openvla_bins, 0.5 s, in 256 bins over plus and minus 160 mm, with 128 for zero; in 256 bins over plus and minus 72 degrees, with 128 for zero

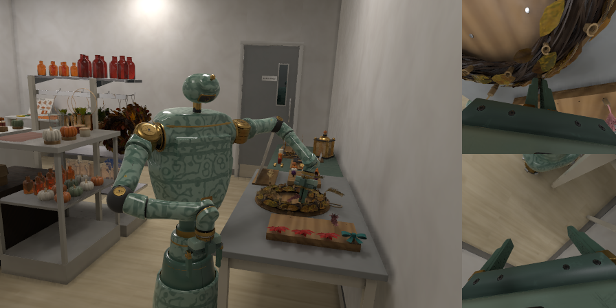R -95 403 1184, -4 98 21, 79 -10 60, 110. L 372 244 1767, -22 97 2, 73 18 -66, 6. Base. Camera 683, 4 -98 -22

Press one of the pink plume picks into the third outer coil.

128 128 128 128 128 128 255 127 125 127 129 128 128 10 128 128 128
